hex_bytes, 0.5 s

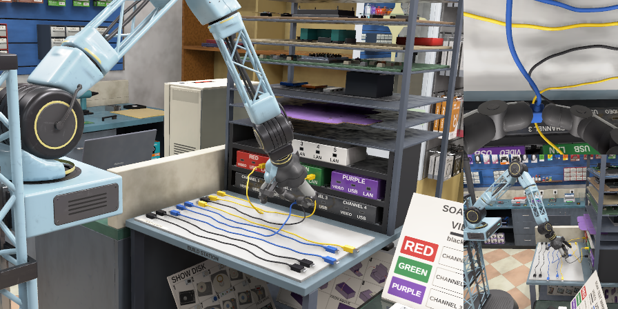R 199 485 1531, 31 81 50, -78 -9 62, 8, tips 0 -20 158, 30 95 176, 0 11 161, -30 95 177. Base. Camera 579, 1 23 97, 100 -3 0

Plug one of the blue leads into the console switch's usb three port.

5AE7BAB647C97F47CDFFF800800800800800800800800800800800800800800800
